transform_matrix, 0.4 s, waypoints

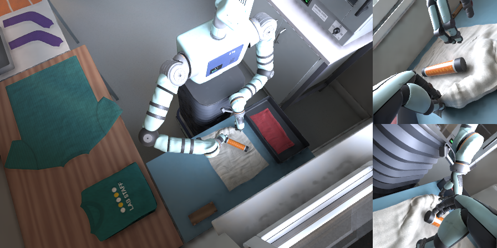R 344 -159 79, 0 0 -100, -22 98 0, 57, tips 13 5 104, 17 75 106, 3 75 105. L 323 -12 35, 0 1 -100, -99 16 0, 0, tips 12 -31 105, 18 -40 105, 4 -37 105. Base. Camera 542 -439 1258, -30 14 -94, 50 86 -3
right matrix: -0.975 -0.221 0.004 0.344 -0.221 0.975 0.000 -0.159 -0.004 -0.001 -1.000 0.079; gripper: 0.057; thumb: 0.013 0.005 0.104; index: 0.017 0.075 0.106; middle: 0.003 0.075 0.105
left matrix: -0.160 -0.987 0.000 0.323 -0.987 0.160 0.006 -0.012 -0.006 0.001 -1.000 0.035; gripper: 0.000; thumb: 0.012 -0.031 0.105; index: 0.018 -0.040 0.105; middle: 0.004 -0.037 0.105
base: 0.000 0.000 0.000

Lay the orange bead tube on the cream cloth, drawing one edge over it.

right matrix: -0.998 0.066 -0.002 0.308 0.066 0.998 -0.003 -0.196 0.002 -0.003 -1.000 0.070; gripper: 0.058; thumb: 0.013 0.004 0.104
left matrix: -0.394 -0.919 -0.003 0.346 -0.919 0.394 -0.003 -0.040 0.004 0.002 -1.000 0.073; thumb: 0.018 -0.072 0.080; index: 0.014 -0.015 0.088; middle: 0.005 -0.025 0.096
